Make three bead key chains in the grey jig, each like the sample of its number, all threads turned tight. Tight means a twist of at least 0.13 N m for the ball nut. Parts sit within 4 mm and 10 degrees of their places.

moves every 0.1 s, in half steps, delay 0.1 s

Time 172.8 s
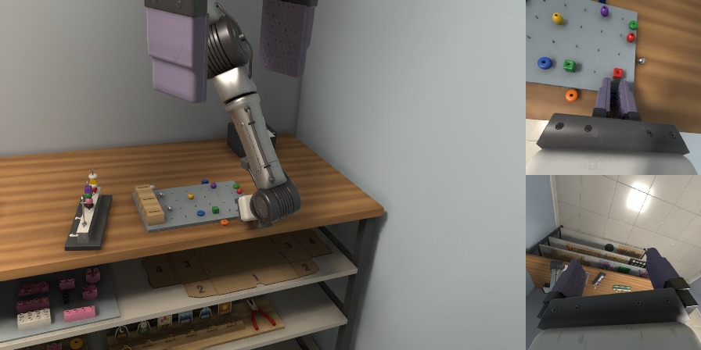C527 R500528338500600500438500421094e419493332 L503653511466557575591500541013e484556500

L498496498498498500500
L494480500496500498500
L484466503494500496500e529474592
L474462506490500495500e526468600
L454472502479498492500
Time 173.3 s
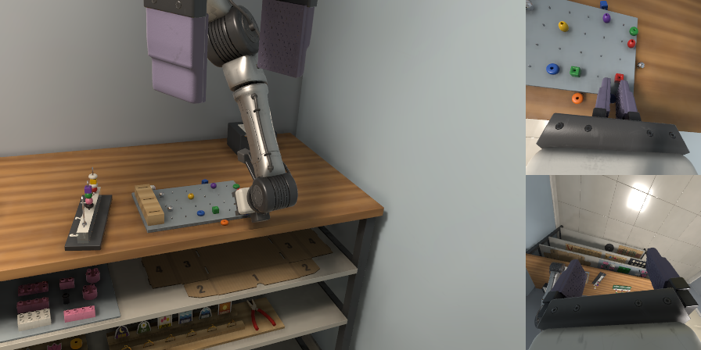C527 R500528338500600500438500421094e419493332 L500647511468562572591499541013e490551516

L434482501471500488500
L422486504467500485500
L422486502465500485500
L424486500463498485500
L424486502463500485500
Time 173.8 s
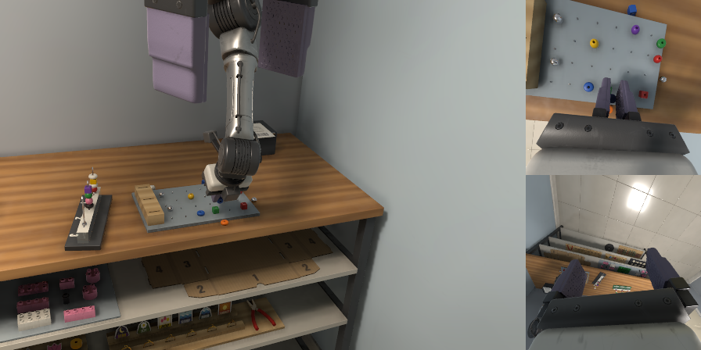C527 R500528338500600500438500421094e419493332 L481643512477583551591500542013e487543541

L424486502465500483500
L424486500465500483500
L424486500465500485500
L424484500465500485500
L424482500465500485500
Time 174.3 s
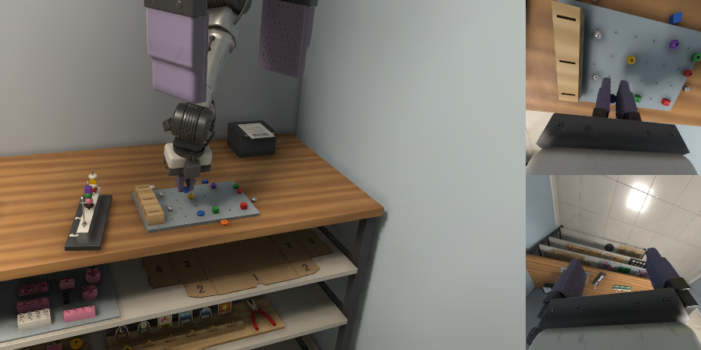C527 R500528338500600500438500421094e419493332 L462639512490597522591500541013e480536557

L424482500465500485500
L424482500465500485500
L424482500465500485500
L424482500465500483500
L424482500465500483500
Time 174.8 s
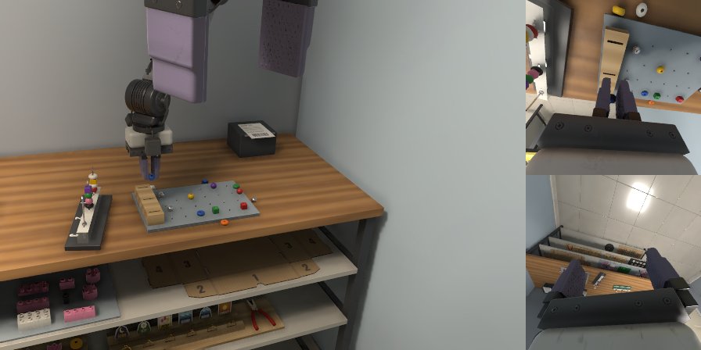C527 R500528338500600500438500421094e419493332 L442634512504599491591500542013e466531569

L424480498465500483500e428488534
L426480500465500483500
L426478500465500483500
L426478502467500485500e425488520
L430480499469500484500e437492511
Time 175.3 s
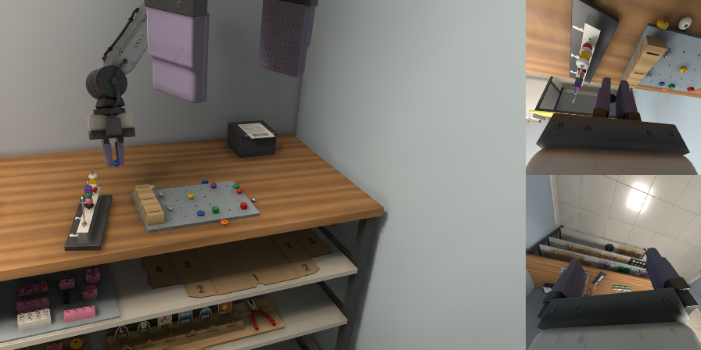C527 R500528338500600500438500421094e419493332 L422629512518591461591500542013e446528576

L442486499471502486500e448500504
L458504499479502492500
L478518500490500495500
L494516496
hold
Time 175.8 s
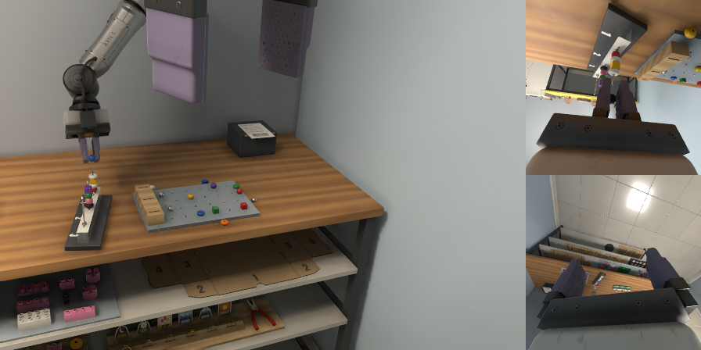C527 R500528338500600500438500421094e419493332 L413630512524582448591500542013e437530575

L502500502500500500500
L502500500
hold
hold
hold
L500504500
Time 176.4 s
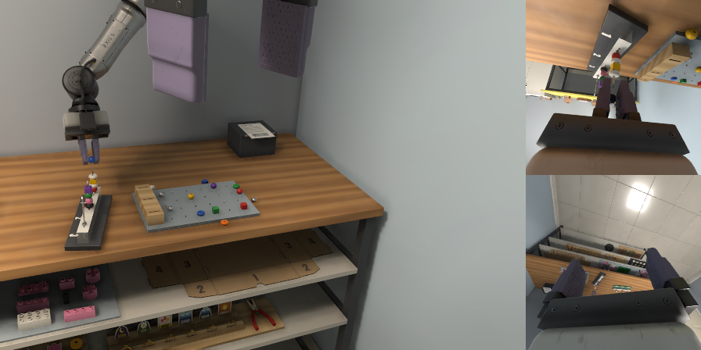C527 R500528338500600500438500421094e419493332 L413630512524582448591500542013e437530575

L500508500
L500510500
L500510500
L498510502
L498510502
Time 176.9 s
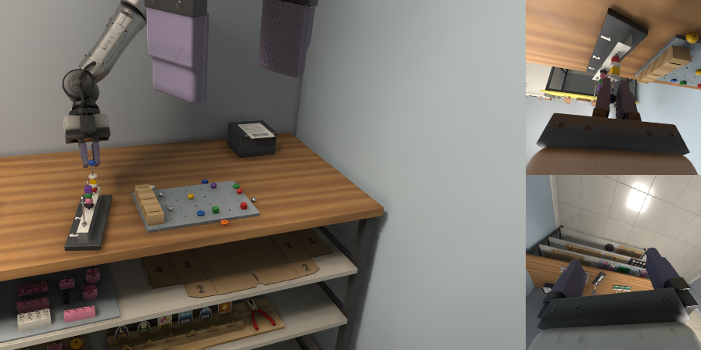C527 R500528338500600500438500421094e419493332 L413632512524582448591500542013e437531574

L500510500
L500510498
L500512500
L500512500
L500510500
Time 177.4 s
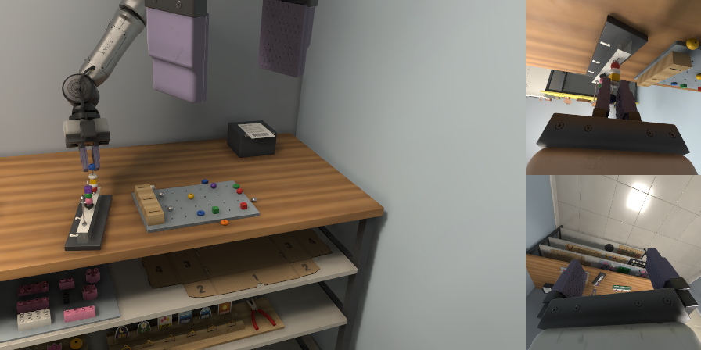C527 R500528338500600500438500421094e419493332 L413635512524582448591500542013e436533573

L500510500
L500508500
L500504500
L500502500
hold
hold
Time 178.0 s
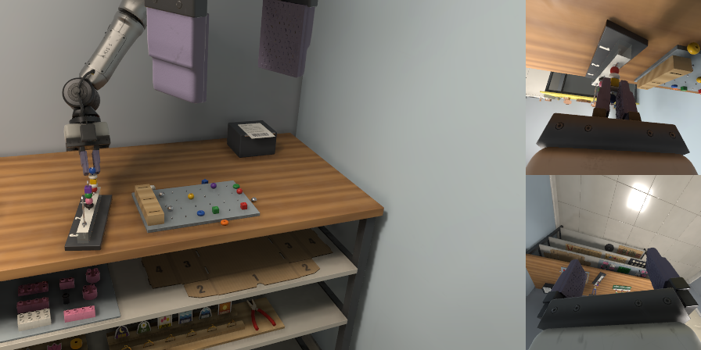C527 R500528338500600500438500421094e419493332 L413637512524582448591500542013e436534572

L500500500500500500515
hold
hold
hold
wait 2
L500486500
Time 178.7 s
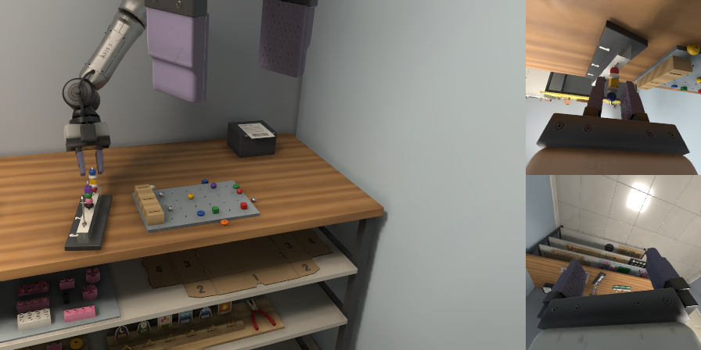C527 R500528338500600500438500421094e419493332 L413637512524582448591500542028e436534572

L502458500
L518446501506500502500
L550456496517500507500
L575478490525500512500e569482509
L589502487529500514500e586500491
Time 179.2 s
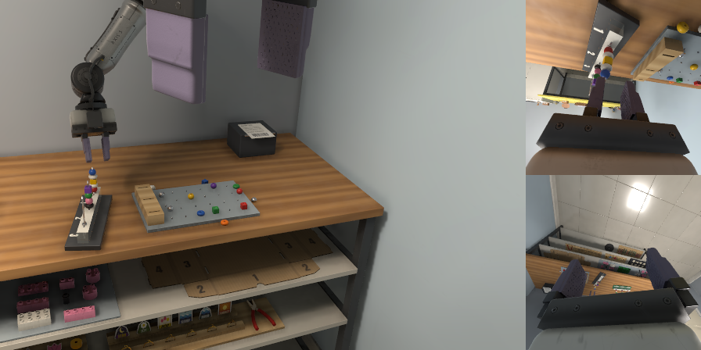C527 R500528338500600500438500421094e419493332 L421627511520588457591500542028e444527577

L593520489531500516500
L591526489531500516500
L594524491533500515500
L594524491533500517500
L590524493531500516500
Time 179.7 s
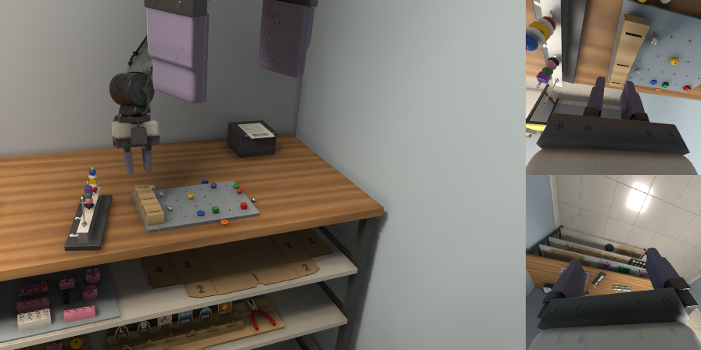C527 R500528338500600500438500421094e419493332 L445633508508598483591500542028e467530569

L580526494529500514500
L558528495523500510500
L532534496513500507500
L510532499
hold
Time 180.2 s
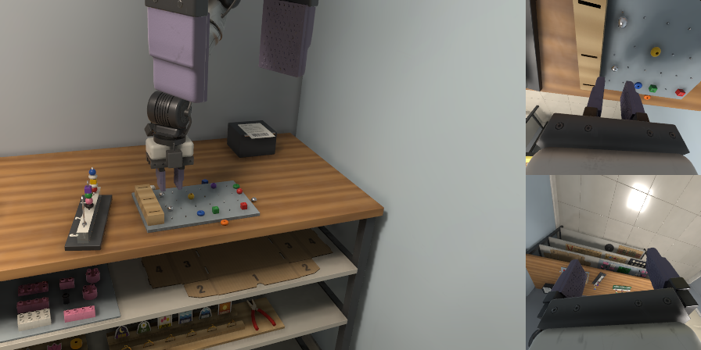C527 R500528338500600500438500421094e419493332 L458641507500600499591500541028e475535561

L500504500
hold
hold
L500530504502500500492
L500558506
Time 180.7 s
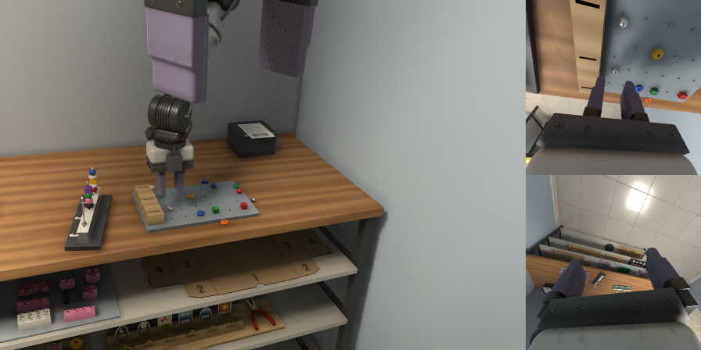C527 R500528338500600500438500421094e419493332 L459643508500600500591500541028e474536560

L498566502e486536469
L498552500
L502530500
L500510500
hold
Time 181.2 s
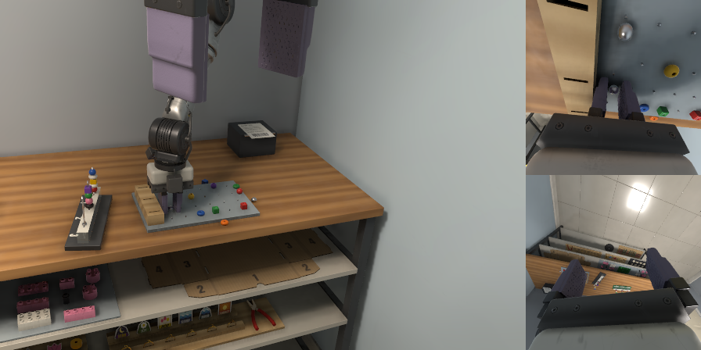C527 R500528338500600500438500421094e419493332 L458654508500600500591500541020e472542555

hold
hold
hold
L500500500500500500480
hold
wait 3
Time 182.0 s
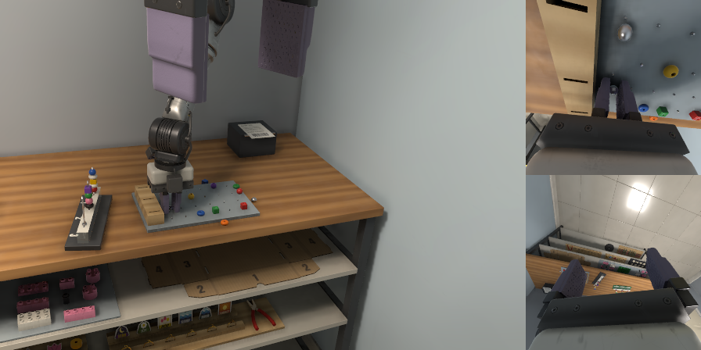C527 R500528338500600500438500421094e419493332 L458654508500600500591500541014e472542555

hold
L498484500
L492456501500498500500
L470438502500494500500
L438438503500490500500
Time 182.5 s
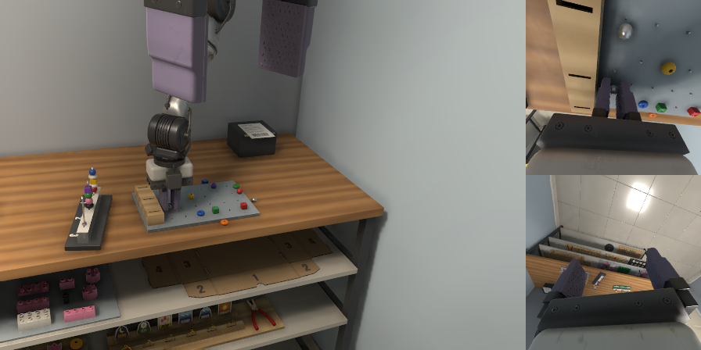C527 R500528338500600500438500421094e419493332 L457648508500600500591500542013e472538559

L410446503500486500500
L400454504500484500500
L400456504500482500500
L400458502500482500500e447500520
L402458502500484500500
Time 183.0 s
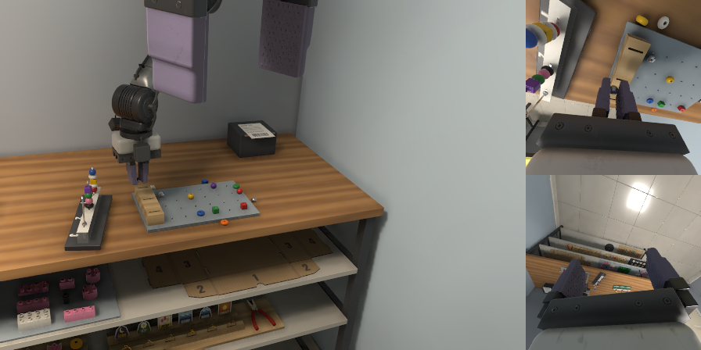C527 R500528338500600500438500421094e419493332 L435635509500600500584500554013e460537566

L408462503500484500500
L422470504500486500500
L442484503500490500500
L468494501
L486500499500498500500
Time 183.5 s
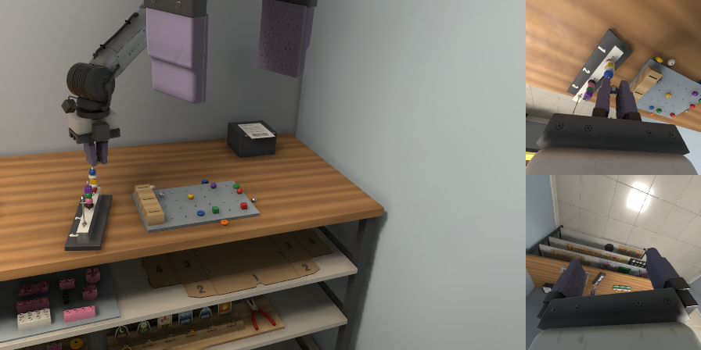C527 R500528338500600500438500421094e419493332 L415628510500600500577500564013e448537569

L498500500
hold
hold
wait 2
L500504500
L500508500
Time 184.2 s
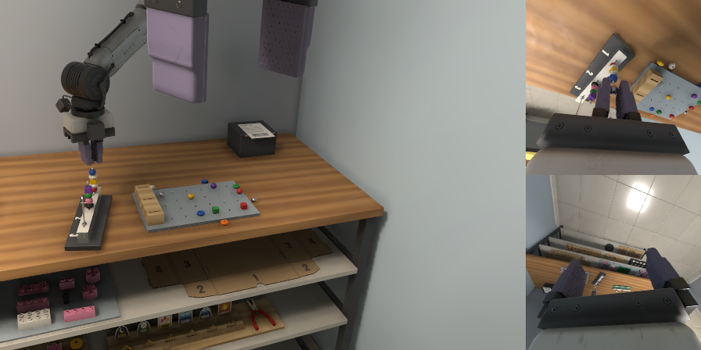C527 R500528338500600500438500421094e419493332 L414628510500600500577500564013e448537569

L500510500
L500510500
L500508500
L500508500
L500506500
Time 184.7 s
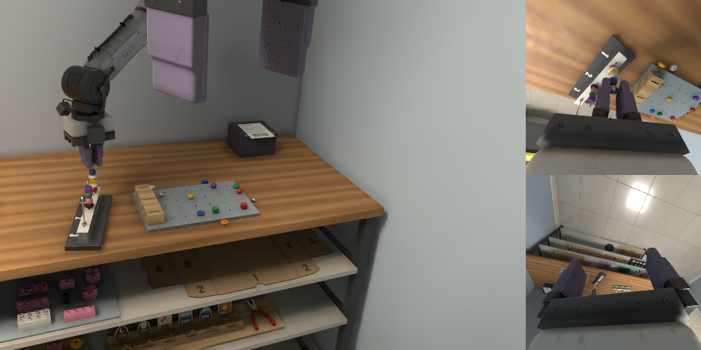C527 R500528338500600500438500421094e419493332 L414630510500600500577500564013e448538568

L500506500
hold
L500500500
hold
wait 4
L500500500500544500500
